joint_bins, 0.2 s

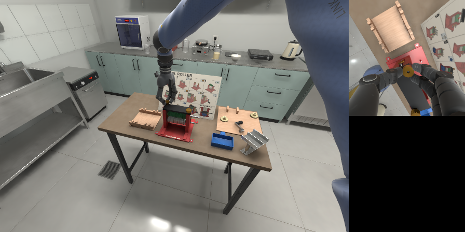R joints 130 -3 -144 87 -34 42 -134, 843 73 195, 0 1 -100, 72 -69 0, 19, tips 0 -21 177, 15 21 178, -15 20 178. Torso joints 683. Base. Head 2 39. Camera 143 1 650, 77 3 -63, 4 -100 0

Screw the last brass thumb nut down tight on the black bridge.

121 135 143 125 105 122 194 3 128 135 125 128 122 126 128 122 126 128 128 128 128 128 128
